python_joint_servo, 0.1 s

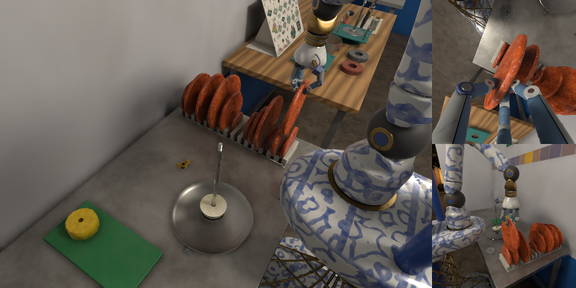R joints 29 7 -12 127 1 46 -41, 312 -219 291, -1 -1 -100, 100 -2 -1, 4, tips 0 -17 146, 5 4 146, -6 5 143. Torso joints 591. Base. Camera 173 558 767, 33 -62 -71, -85 -53 7
arm.servo_j([0.510, 0.124, -0.210, 2.218, 0.020, 0.806, -0.713])
arm.gripper.move(0.004)
arm.move_thumb(0.000, -0.017, 0.146)
arm.move_index(0.005, 0.004, 0.146)
arm.move_middle(-0.006, 0.005, 0.143)
torso.move(0.591)
base.move(0.000, 0.000, 0.000)

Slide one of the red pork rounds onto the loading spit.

arm.servo_j([0.516, 0.184, -0.207, 2.253, 0.041, 0.711, -0.732])
arm.gripper.move(0.016)
arm.move_thumb(-0.001, 0.008, 0.131)
arm.move_index(-0.015, -0.016, 0.128)
arm.move_middle(0.016, -0.009, 0.125)
